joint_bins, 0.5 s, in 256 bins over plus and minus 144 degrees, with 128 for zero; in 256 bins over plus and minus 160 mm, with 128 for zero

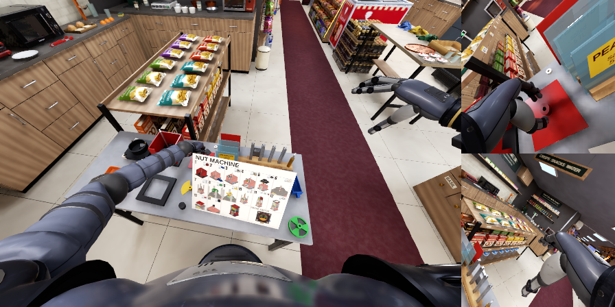R joints -2 53 41 126 85 -67 -9, 459 -371 516, 52 24 -82, 74 35 57, 96, tips 15 -12 123, 21 106 124, 4 106 125, -13 107 122, -28 104 102. L joints 48 23 -74 56 35 -35 38, 652 164 49, 0 0 -100, -98 18 0, 42, tips 15 -18 124, 24 -76 125, 6 -75 125, -10 -40 66, -21 -39 60. Torso joints 834. Base. Head -1 53. Camera 124 -1 777, 60 -1 -80, -2 -100 0

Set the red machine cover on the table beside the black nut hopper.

128 128 128 128 128 128 128 255 128 128 128 128 128 128 128 128 128 128 128 128 128 128 128 127 126 128 123 129 130 126 112 128 128 128 128 128 128 128 128 128 128 128 128 128 128 128 128 128 128 128 128 128
